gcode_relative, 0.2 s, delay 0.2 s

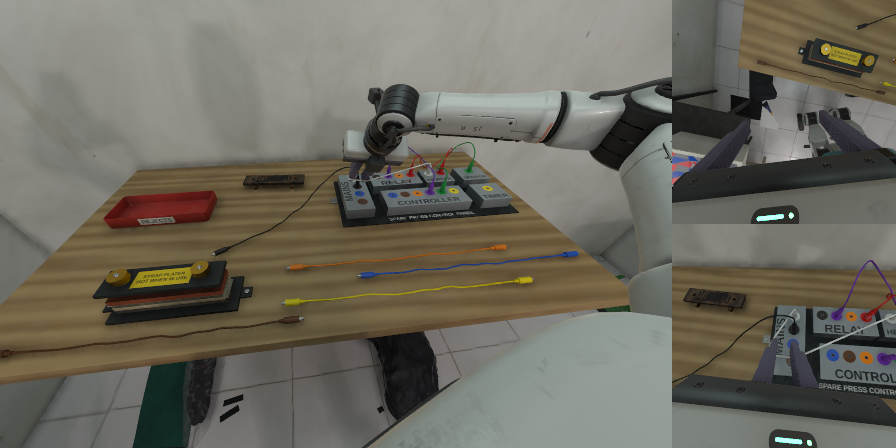R 606 -359 115, 59 -14 -79, -39 -91 -13, 23. L 411 324 287, 0 0 -100, 0 -100 0, 128. Base. Head -29 42. Camera 144 -42 439, 66 -36 -66, -48 -88 0

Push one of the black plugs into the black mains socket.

T1 G91 G1 X0.0 Y-1.4 Z-0.4 A0.0 B0.1 C0.1 S13.0
T2 G91 G1 X0.0 Y-0.7 Z0.2
